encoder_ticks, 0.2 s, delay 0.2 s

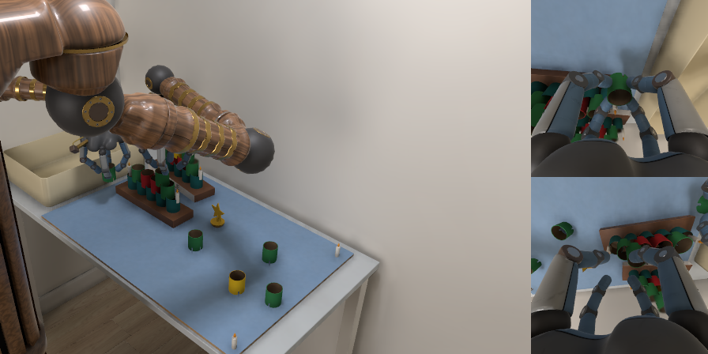R joints 14 61 -86 103 57 -98 47, 565 116 214, 8 1 -100, 79 60 7, 54, tips 0 -37 178, 37 0 178, 0 37 179, -37 0 178. L joints 81 62 -115 129 43 -89 16, 491 328 140, 15 8 -99, -78 62 -7, 40, tips 0 30 178, 32 0 178, 0 -29 178, -30 1 178. Torso joints 449. Base. Camera -380 -985 1021, 69 52 -50, 63 -77 7
2208,2739,1066,3216,2702,932,2588,54,0,-37,178,37,0,178,0,37,179,-37,0,178,2972,2754,743,3519,2542,1031,2232,40,0,30,178,32,0,178,0,-29,178,-30,1,178,449,0,0,2048

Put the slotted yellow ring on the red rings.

2336,2715,1024,3318,2700,909,2755,55,0,-38,178,38,0,178,0,37,179,-37,0,178,2891,2715,861,3506,2595,904,2417,26,0,27,177,26,0,176,0,-24,176,-24,0,176,449,0,0,2048
